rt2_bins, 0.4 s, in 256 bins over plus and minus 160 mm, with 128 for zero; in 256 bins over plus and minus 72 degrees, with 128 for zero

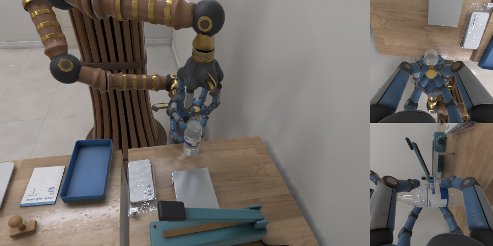R 618 310 101, 99 12 -6, -13 70 -70, 79, tips 0 -52 178, 49 -2 178, -2 47 178, -49 0 179. L 630 309 223, 0 0 -100, 76 -65 0, 25, tips 0 22 178, 22 0 178, 0 -22 178, -22 0 178. Camera 1165 141 703, -69 17 -70, 18 98 6

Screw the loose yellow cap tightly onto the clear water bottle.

0 128 128 128 128 128 128 170 128 128 128 128 128 128 129 128 128 128 128 128 128 128 127 128 129 55 242 128 127 127 128 129 127 129 128 127 128 128 128
